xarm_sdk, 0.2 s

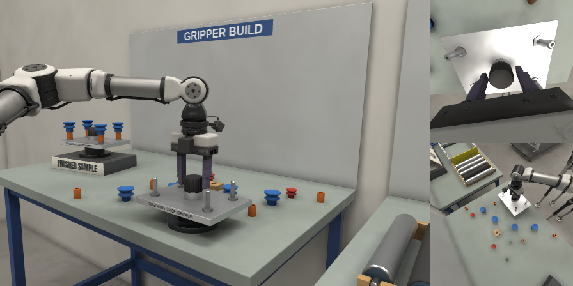R 736 136 109, 0 1 -100, 50 -86 -1, 61. Base. Camera 389 -599 335, 48 86 -16, 88 -48 2
arm.set_servo_cartesian([735.7, 135.9, 109.0, -179.7, -0.2, 30.1])
arm.set_gripper_position(469)
base.move(0.0, 0.0, 0.0)

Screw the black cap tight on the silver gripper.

arm.set_servo_cartesian([735.9, 136.0, 108.7, -179.6, -0.2, 30.0])
arm.set_gripper_position(160)
